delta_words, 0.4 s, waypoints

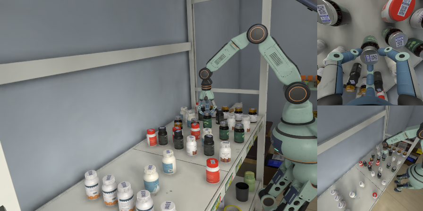R 271 463 1389, 0 100 0, -72 0 69, 39, tips 0 -29 146, 25 15 145, -22 13 145. Base. Camera 601, -2 27 96, 100 8 0

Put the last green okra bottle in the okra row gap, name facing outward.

R left 4 down 2 near 19 ccw 35 close 15t500517493i479487489m518488491 B500500500
